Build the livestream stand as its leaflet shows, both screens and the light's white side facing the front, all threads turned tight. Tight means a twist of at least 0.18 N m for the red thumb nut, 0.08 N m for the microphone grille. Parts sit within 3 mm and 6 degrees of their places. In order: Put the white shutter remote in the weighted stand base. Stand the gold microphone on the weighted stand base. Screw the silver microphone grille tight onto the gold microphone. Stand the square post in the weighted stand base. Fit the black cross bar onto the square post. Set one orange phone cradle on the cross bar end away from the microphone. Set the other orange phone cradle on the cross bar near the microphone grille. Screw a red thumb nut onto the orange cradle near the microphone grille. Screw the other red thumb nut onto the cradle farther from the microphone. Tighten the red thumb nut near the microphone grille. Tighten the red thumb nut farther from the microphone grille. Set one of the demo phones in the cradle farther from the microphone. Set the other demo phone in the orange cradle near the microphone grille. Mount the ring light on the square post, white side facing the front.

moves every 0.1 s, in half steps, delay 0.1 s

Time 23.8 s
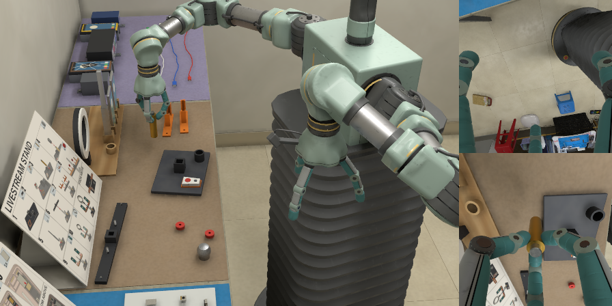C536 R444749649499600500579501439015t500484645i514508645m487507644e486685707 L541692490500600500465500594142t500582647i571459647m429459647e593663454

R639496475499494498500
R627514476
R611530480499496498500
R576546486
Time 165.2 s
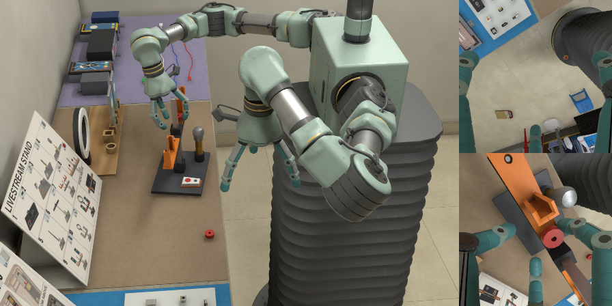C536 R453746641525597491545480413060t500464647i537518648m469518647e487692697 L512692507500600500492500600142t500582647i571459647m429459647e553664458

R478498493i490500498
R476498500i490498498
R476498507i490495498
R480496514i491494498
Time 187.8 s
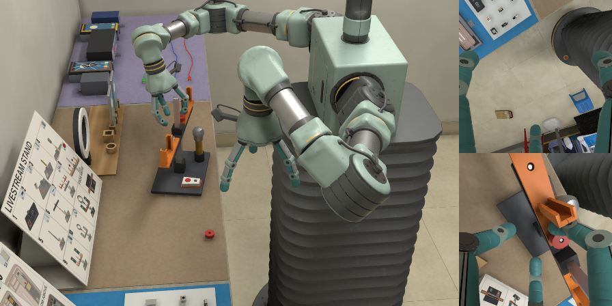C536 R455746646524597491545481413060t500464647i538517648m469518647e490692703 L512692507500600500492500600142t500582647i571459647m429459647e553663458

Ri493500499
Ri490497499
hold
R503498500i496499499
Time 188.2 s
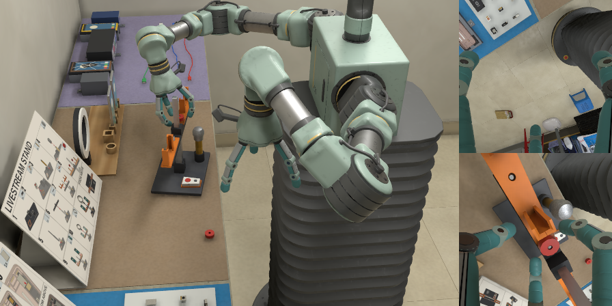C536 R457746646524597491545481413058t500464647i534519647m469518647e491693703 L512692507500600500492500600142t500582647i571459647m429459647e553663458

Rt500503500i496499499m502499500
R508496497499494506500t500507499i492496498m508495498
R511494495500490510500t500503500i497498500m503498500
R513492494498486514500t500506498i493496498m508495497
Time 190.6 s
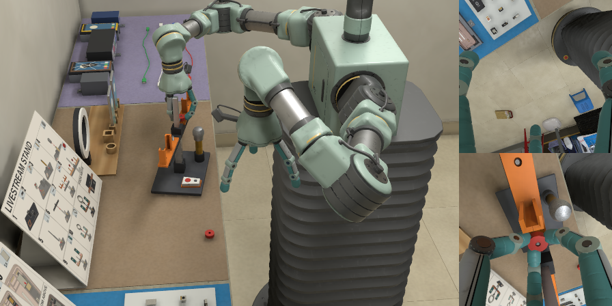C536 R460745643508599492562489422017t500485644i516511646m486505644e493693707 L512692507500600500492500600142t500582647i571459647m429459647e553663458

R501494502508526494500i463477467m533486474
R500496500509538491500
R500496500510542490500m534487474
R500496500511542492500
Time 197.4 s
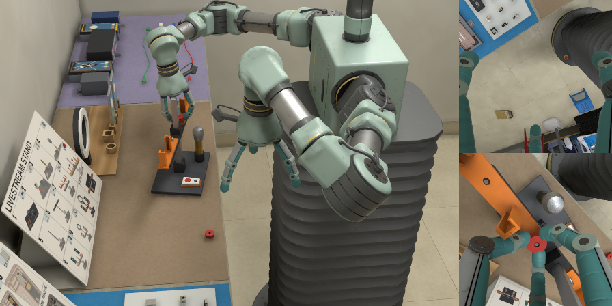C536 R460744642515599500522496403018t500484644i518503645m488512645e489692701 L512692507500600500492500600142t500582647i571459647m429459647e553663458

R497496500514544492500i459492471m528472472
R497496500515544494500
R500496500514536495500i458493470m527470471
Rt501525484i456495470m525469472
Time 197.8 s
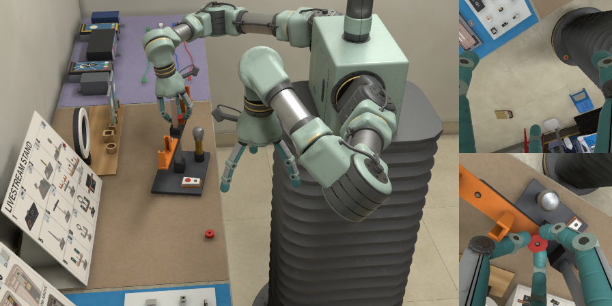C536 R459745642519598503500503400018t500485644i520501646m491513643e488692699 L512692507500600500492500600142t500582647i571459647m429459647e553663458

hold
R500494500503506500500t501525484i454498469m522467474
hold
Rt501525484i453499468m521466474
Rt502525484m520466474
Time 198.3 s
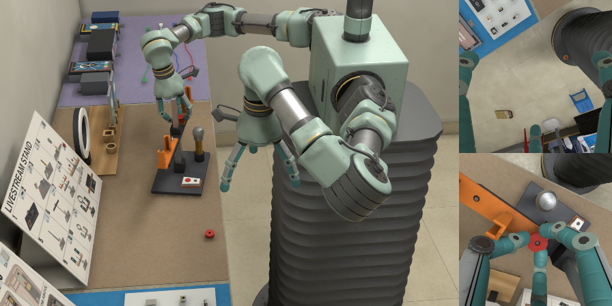C536 R459745642521598504496505400019t500484644i521502646m492513643e487692698 L512692507500600500492500600142t500582647i571459647m429459647e553663458

Rt502526484i453498467m520465474
Rt502527482i460487468m520468475
Rt500523485i495479491m525493481
Ri498480495m526496482
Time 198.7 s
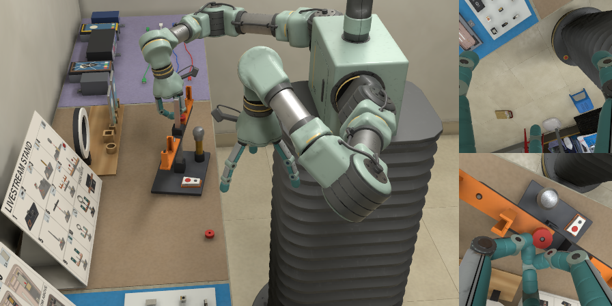C536 R459745643520598504495505400011t500488643i485511630m493493638e487692698 L512692507500600500492500600142t500582647i571459647m429459647e553663458

Rt500521486i498483495m523495484
R505496497498496501500t500509494i507491502m510501495
R505496497497492502500t500492501i523502510m491512505
R505496497496490501500t500486503i531507512m482517508
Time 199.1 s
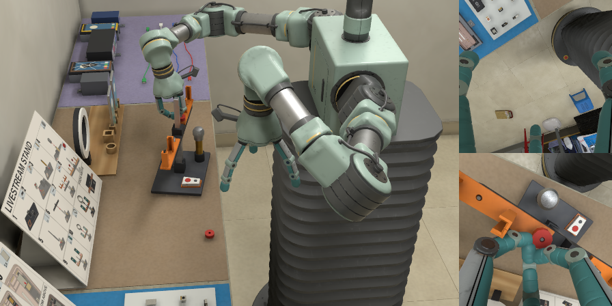C536 R459744642519598504495505400006t500487644i493508636m493494639e487692698 L512692507500600500492500600142t500582647i571459647m429459647e553663458

R507498500496488501500t500488502i528508510m482516507
R512500499497488500500i530510510m488510504
R514500500496482501500t500497500i533510510m496506501
R517502500491472501500t500498500i535510509
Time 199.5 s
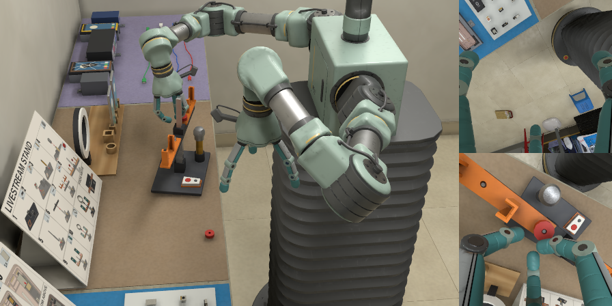C536 R458744642518598503500503400026t500474646i505509640m476510646e487691699 L512692507500600500492500600142t500582647i571459647m429459647e553663458

R518504502488462504500i535512508
R518506504486456505500i535511507
R516508506486454505500i533509506
R513504508486454508500i516501502
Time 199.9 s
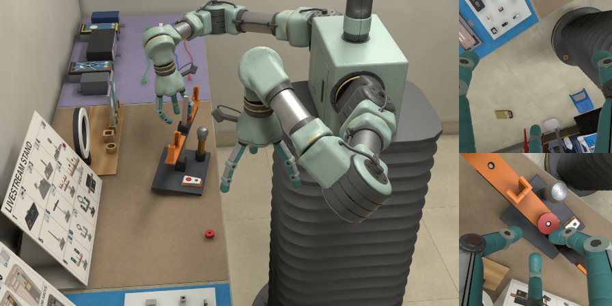C536 R459744642515599500520497402048t500473646i535519648m476513647e489692702 L512692506500600500492500600142t500582647i571459647m429459647e553663458

R506500505487454509500i488496499
R504498502487454509500i480494498
R502498503487456509500
R504498502487456509500i491497499
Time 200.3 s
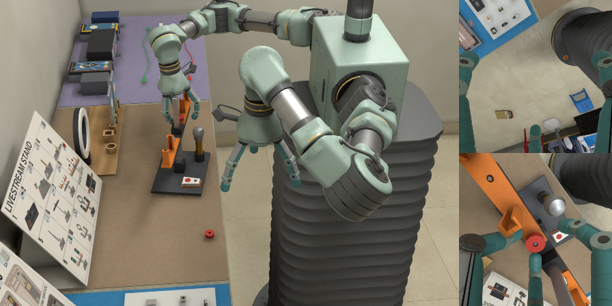C536 R460744643511599496544491411043t500473646i530516648m476513647e491692705 L512692507500600500492500600142t500582647i571459647m429459647e553663458

R504498502490462510500
R504498502493474507500m500501500
Ri499499500
hold
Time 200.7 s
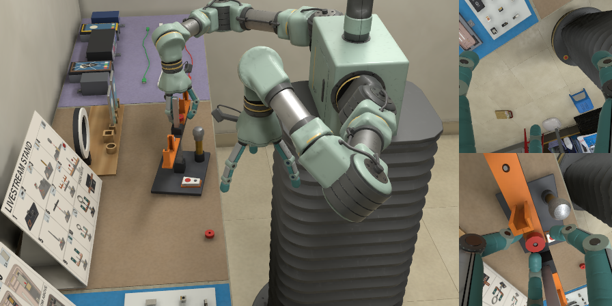C536 R460744643508599492561489422039t500473646i524514647m476513646e493692707 L512692507500600500492500600142t500582647i571459647m429459647e553663458

Rt500506500i493496499m506497500
Rt500511500i489494499m510494500
Rt500511500i490494500m510495500
Rt500506497i491495496m509495496
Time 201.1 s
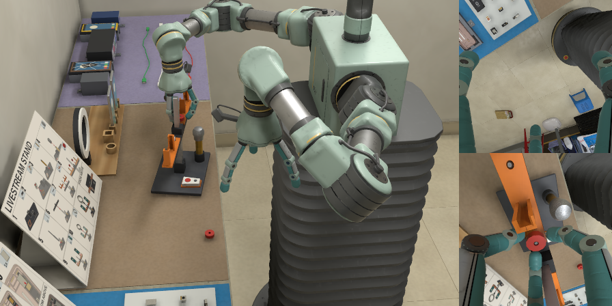C536 R460744643508599492562489422024t500480646i517510646m482510647e493692707 L512692507500600500492500600142t500582647i571459647m429459647e553663458

Rt500515492i480488487m520489487
Rt500525484i468481474m531482475
Rt500528482i466480471m534481471
Rt500523486i471483477m529484478
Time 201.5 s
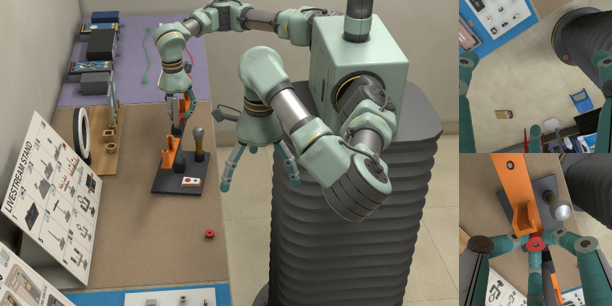C536 R460744643508599492562489422018t500483645i515509645m485508645e493692707 L512692507500600500492500600142t500582647i571459647m429459647e553663458

Rt500518491i475486483m524488484
Rt500517491i475485482
R503496500502506499500
R501496502504520495500
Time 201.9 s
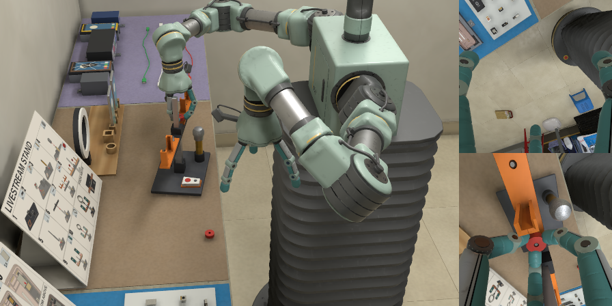C536 R460744643508599492562489422019t500483645i515509645m485508645e493692707 L512692507500600500492500600142t500582647i571459647m429459647e553663458

R500496500507532493500
R499496498510538490500
R499496498511542492500
R499498498511542492500t500518490i473488482m523485484
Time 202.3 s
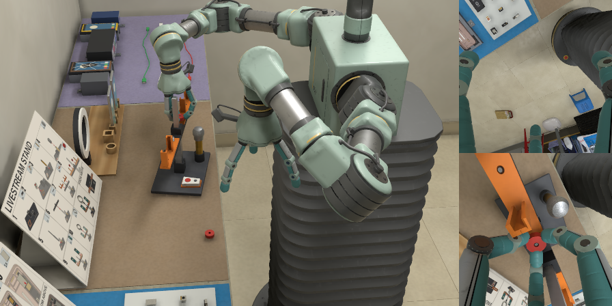C536 R460744642511599496545491411019t500483645i517506645m487510645e491692704 L512692507500600500492500600142t500582647i571459647m429459647e553663458

R499498498511542492500t500519490i472489481m523484483
R500496500513542491500t500519489i470490480m522482482
R500496500514542492500t500522487i466489476m525480479
R499496498514542492500t500524485i463488472m527477476
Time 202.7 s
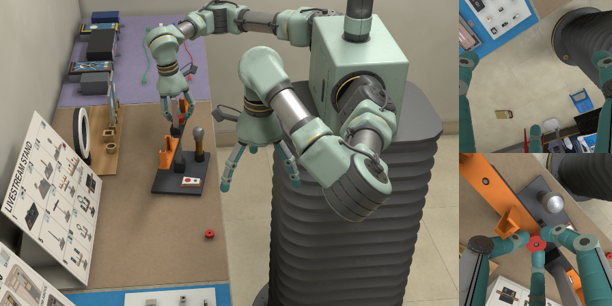C536 R460744642515599500522496403018t500484644i518504645m489512644e489692701 L512692507500600500492500600142t500582647i571459647m429459647e553663458

R499496498514542495500t500525484i461489470m527475474
R497496500514542495500i460490470m525473475
R500496500514536495500i459492470
R499496498509524496500t501524485i458493469m522470476
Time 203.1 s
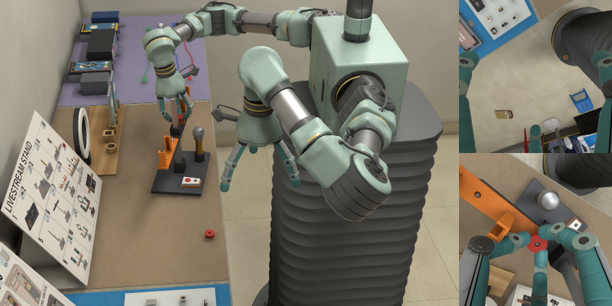C536 R459745642519598503500503400018t500485644i520501645m492514643e488692699 L512692507500600500492500600142t500582647i571459647m429459647e553663458

R500494500506514498500t501524485i457495469m520469476
Rt501524485i456497469m519468477
R500494500
Rt501524485i454498468m518467477
Rt502524485i454499468m518466476
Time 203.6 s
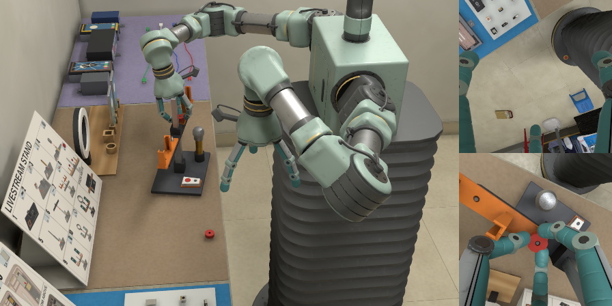C536 R459745642521598504496505400018t500485644i520500645m493514643e487692698 L512692507500600500492500600142t500582647i571459647m429459647e553663458

Rt502524485i454500467m517465476
Rt502520488i458495470m519472478
R500494500501500504500t501508496i481498492m508488494
R500494500501498504500t500499500i501500500m499500500
R500494500498496504500t500498500i501501500m498501500
R501494502497494502500t500498500i501502500m497501501
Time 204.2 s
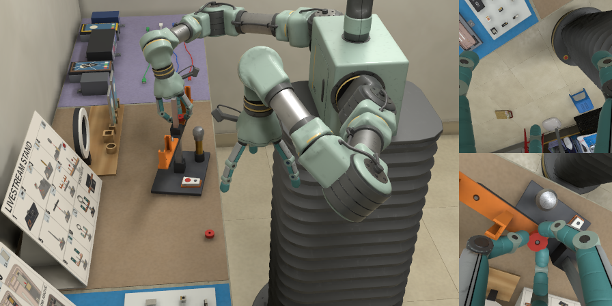C536 R459744642519598504498504400023t500482645i524500646m493515643e487692698 L512692507500600500492500600142t500582647i571459647m429459647e553663458

R504496502497492502500t500497499i501503499m496501500
R504496502497490502500t500493501i502509500m490501502
R507498503493480505500t500490502i502510500m489500503
R507498503489468505500i502510501m490499503
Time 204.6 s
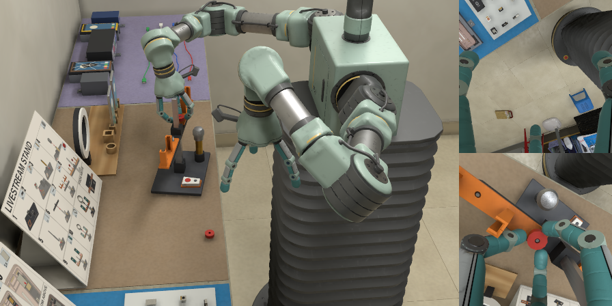C536 R459744642518598503504502400033t500475645i526508646m484515644e488692699 L512692507500600500492500600142t500582647i571459647m429459647e553663458

R508498504486458505500t500497501i499507501m493499502
R508498504486456508500i498503501
R505498504489466505500i498501500
Rm498500500
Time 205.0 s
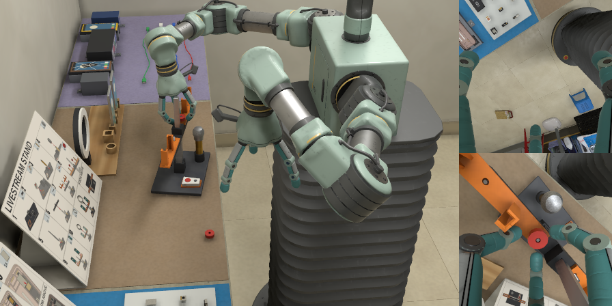C536 R460744642514599499526495404039t500472646i525514647m478514646e490692702 L512692507500600500492500600142t500582647i571459647m429459647e553663458

hold
hold
hold
hold
hold
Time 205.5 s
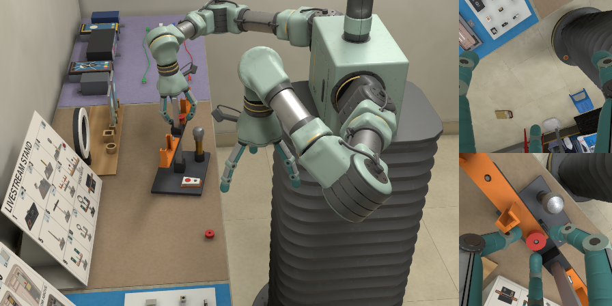C536 R460744642514599498529494405040t500472646i524513646m476514646e490691702 L512692507500600500492500600142t500582647i571459647m429459647e553663458

R502498503
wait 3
R504500502495488503500
R505500504492476506500
R505498504490464507500
R503498505489460508500
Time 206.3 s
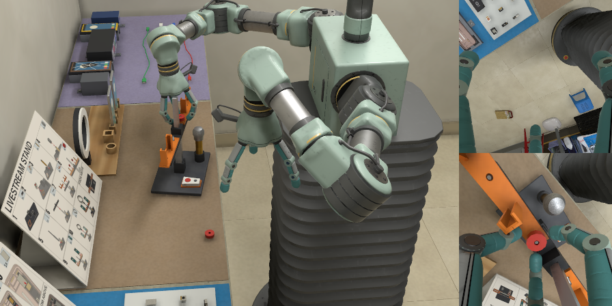C536 R460744643512599497537493407040t500472646i524513646m476514646e491692704 L512692507500600500492500600142t500582647i571459647m429459647e553663458

R504498502489456508500
R504498502488458511500
R504498502491470509500
hold
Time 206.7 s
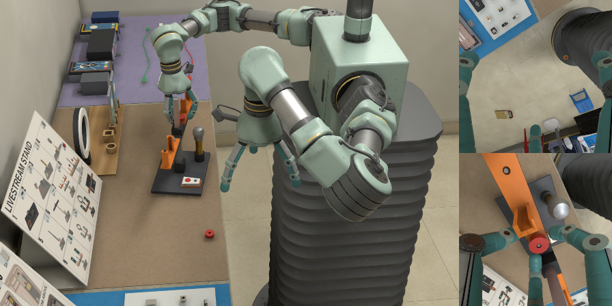C536 R460744643509599493558489419040t500472646i524513646m476514646e493692707 L512692507500600500492500600142t500582647i571459647m429459647e553663458

R503496500498494501500
Rt500503500i496498500m503498500
Rt500511500i490495500m510495500
R501498502t500511500i490495500m510495500
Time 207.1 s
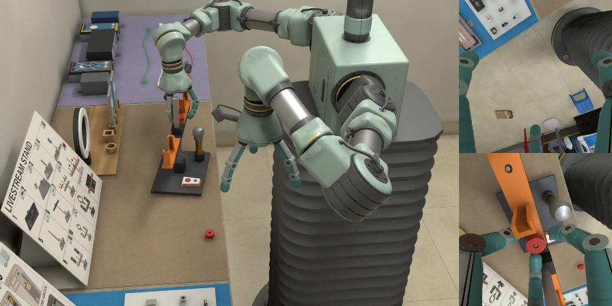C536 R460744643508599492562489422036t500474646i522513647m477513646e493691707 L512692507500600500492500600142t500582647i571459647m429459647e553663458

Rt500502500i497498499m503498499
Rt500511494i485491491m514492492
Rt500521487i472483479m526485481
Rt500528482i465480470m534481471
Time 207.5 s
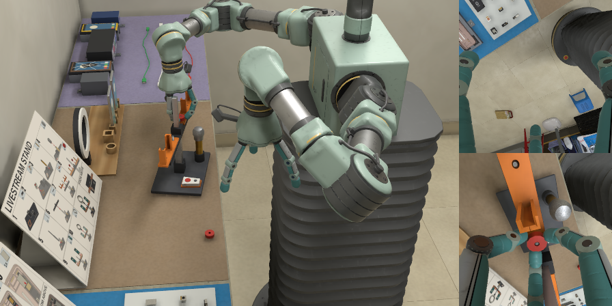C536 R460744643508599492562489422020t500482645i516509645m485508645e493692707 L512692507500600500492500600142t500582647i571459647m429459647e553663458

Rt500526484m533482473
hold
Ri465481471
Rt500524485
hold
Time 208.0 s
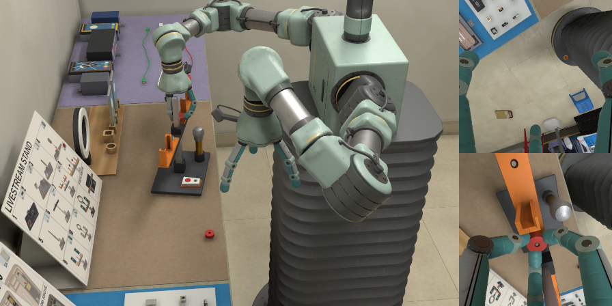C536 R460745643508599492562489422018t500484644i516509645m486507644e493692707 L512692507500600500492500600142t500582647i571459647m429459647e553663458

R503496500500502500500
R503496500503514498500
R501496502505526494500
R500496500509536491500
R498496501511540492500
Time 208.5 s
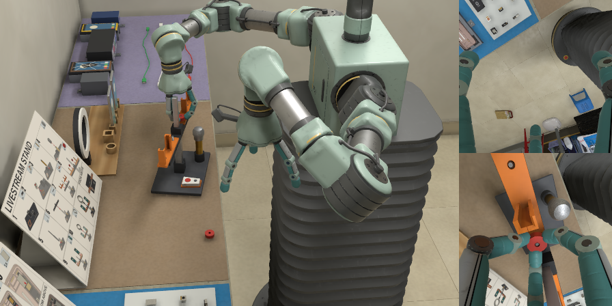C536 R460745643510599494552490415018t500484644i517508645m487508644e492692706 L512692507500600500492500600142t500582647i571459647m429459647e553663458

R500496500511542492500i463482470
R498496501511544492500e486504480
R499496498511544492500i462485470m529479474
R499496498514542492500t500519490i466490478m523480481
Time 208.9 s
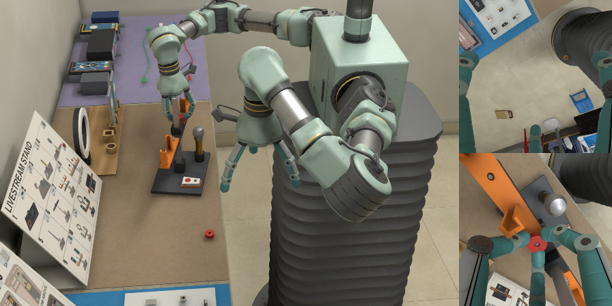C536 R460745643514599498530494405018t500484644i518504645m489512644e490692703 L512692507500600500492500600142t500582647i571459647m429459647e553664458

R499496498514542492500t500515492i469495482m518481485
R499496498514542492500t500517491i467495480m519479484
R500498500514542492500t501520489i463494476m522476480
R498498501514540495500t501522486i460493472m524474476
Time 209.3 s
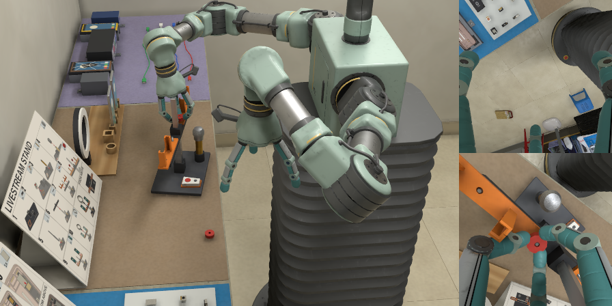C536 R459744642518598502507501400018t500485644i519503645m490514643e488692700 L512692507500600500492500600142t500582647i571459647m429459647e553664458

R498498501512530496500t501523486i458493470m524471475
Rt501522486i456495469m522469475
Rt501522487i455497470m520468476
R500494500t501522486i454498469
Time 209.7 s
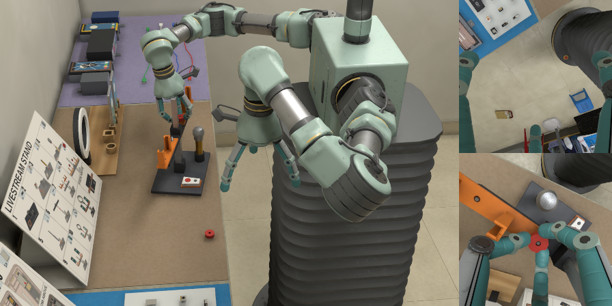C536 R459745642520598504495505400018t500485643i521501645m493514642e487692698 L512692507500600500492500600142t500582647i571459647m429459647e553664458

Rt501522486i454499468m519467475
Rt502522486m519466475
Rt502522486i453500467m518465476
Rt502522486i452501467m517465476
R500494500500502503500t501512494i469498484m512480489
R500494500500498503500t500501500i499500500m501500500
R500494500498496504500t500499500i501501500m499501500
R501496502498494504500t500498500i501502500m497501500
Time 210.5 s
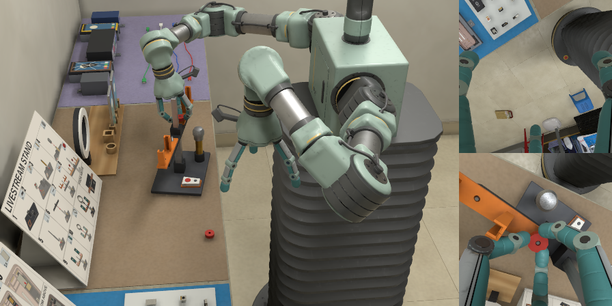C536 R459745642520598504497505400021t500484644i523500646m493515642e487692698 L512692507500600500492500600142t500582647i571459647m429459647e553664458

R503496500497492502500t500497499i501503499m496501500
R504496502497490502500t500494500i502506499m492501501
R504496502494484502500t500491501i501509500m489499503
R505498504491474504500t500490502i501510501m490498503
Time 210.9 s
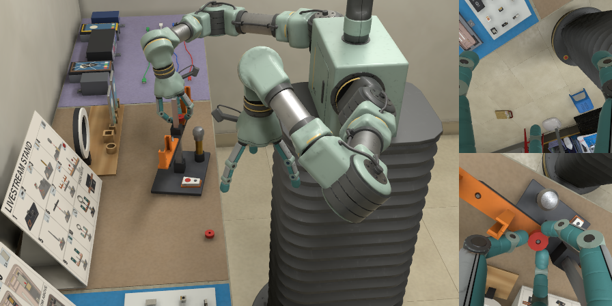C536 R459744642518598503502503400029t500479644i525505645m487516643e488692699 L512692507500600500492500600142t500582647i571459647m429459647e553664458

R508498504487464506500t500495502i499508501m492498503
R508498504486456508500i499504501
R508498504487460506500t500501501m497500501
R505498504491474504500
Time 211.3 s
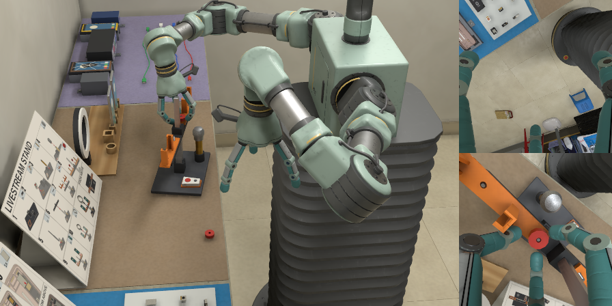C536 R460744643515599500521497402039t500472646i525514646m478514646e490692702 L512692507500600500492500600142t500582647i571459647m429459647e553664458

Ri499500500
Rm499500500
hold
hold
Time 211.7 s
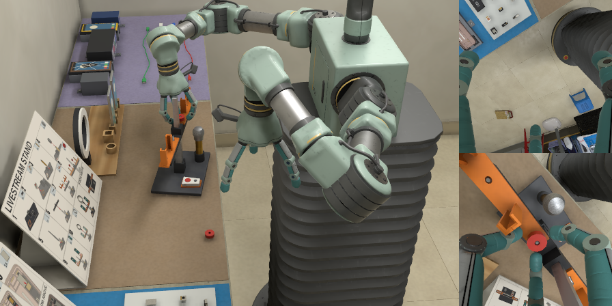C536 R460744643514599498529494405039t500473647i524514647m477514646e490692703 L512692507500600500492500600142t500582647i571459647m429459647e553664458

R503482500
R503466500
R503448500
R503438500500498500500t500501500m500499500
R501426502500494500500t500505498i494497498m505497498
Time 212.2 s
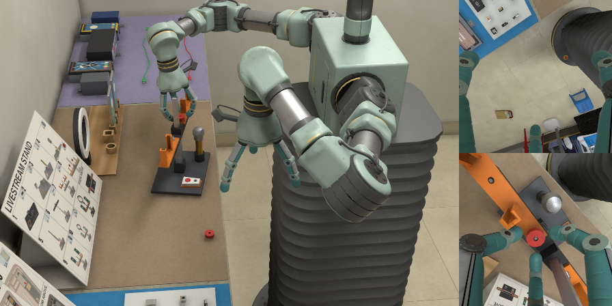C536 R460739643514599498529494405039t500473647i524514647m477514646e490688703 L512692507500600500492500600142t500582647i571459647m429459647e553664458

R501416502500486500500t500501500i499500500m500499500
R503400500498474501500i500500501m500500501
R503384498500462503500m499501501
R506372491498456504500i501500500
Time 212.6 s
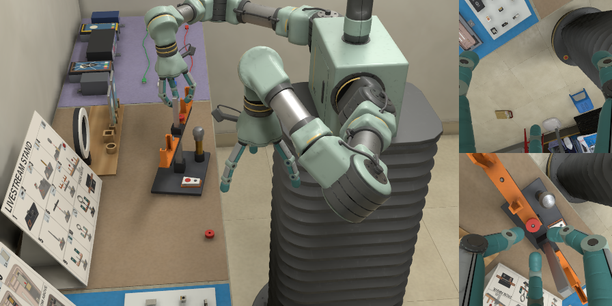C536 R460725643514599499538494408036t500474646i522513647m477513647e489677702 L512692507500600500492500600142t500582647i571459647m429459647e553664458

R509370481498452501500
R516382457498450501500
R521402433498450501500e480426433
R527446407498450501500e469460422
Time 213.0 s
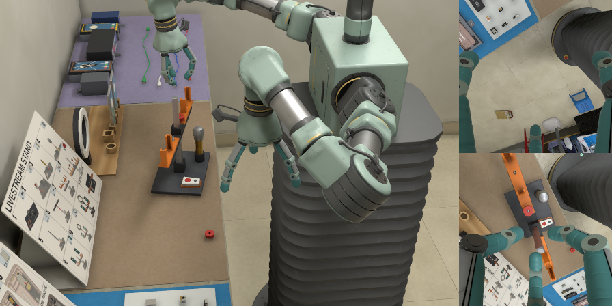C536 R461705638512599502561494421036t500474647i523513646m478513647e488661696 L512692507500600500492500600142t500582647i571459647m429459647e553664458

R533488391498450501500e460492413
R534526385500450500500
R534548385500450500500
R533562388497450500500
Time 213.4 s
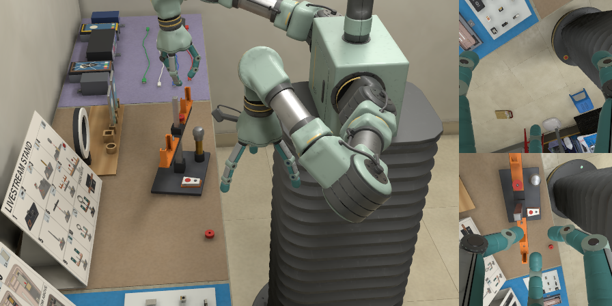C536 R466703621511599505581494442036t500474647i523513646m478513647e482661681 L512692506500600500492500600142t500582647i571459647m429459647e553663458

R533568391497450500500
R535572394497450500500
R534574395499450498500
R532576396499450498500
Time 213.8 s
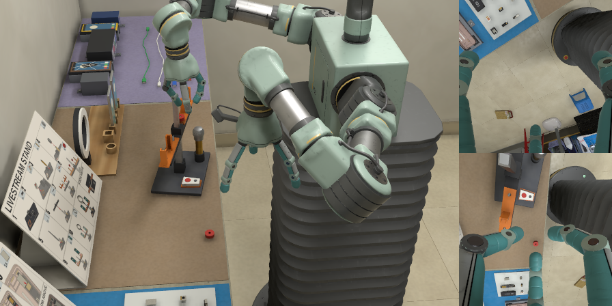C536 R471715603510599507594493467036t500474647i523513646m478513647e477668665 L512692506500600500492500600142t500582647i571459647m429459647e553663458

R530578398499450498500
R532578399499450498500
R532580399499450498500
R531582402499450498500
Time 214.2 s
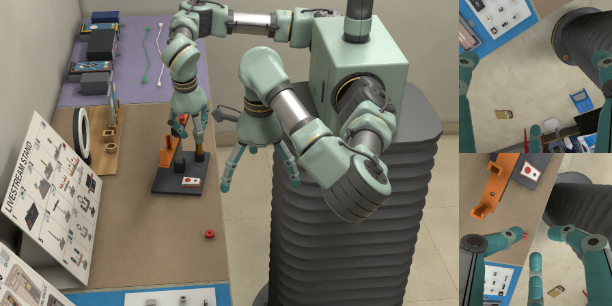C536 R476728586509599510600492495036t500474647i523513646m478513647e475674648 L512692506500600500492500600142t500582647i571459647m429459647e553663458

R531584405500450497500e511552394
R528590412500450497500e516558395
R525598418499450496500
R521608433499450496500
